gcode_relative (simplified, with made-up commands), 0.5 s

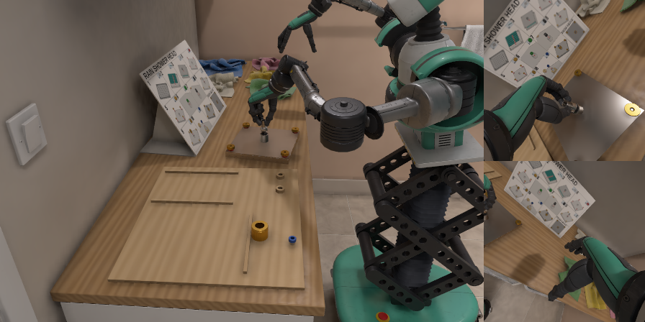R 400 -328 239, 0 0 -100, 100 0 0, 96, tips 15 -12 123, 21 106 124, 4 106 125, -13 107 122, -28 104 102. L 506 -24 89, 0 0 -100, -87 49 0, 7, tips 14 -37 124, 25 -59 125, 6 -58 125, -10 -43 56, -22 -41 51. Base. Camera 446 1185 625, 10 -87 -49, -100 -10 -3

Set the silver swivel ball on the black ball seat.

T2 G91 G1 X0.4 Y-0.1 Z-4.4 A0.0 B0.0 C0.0 S0.0
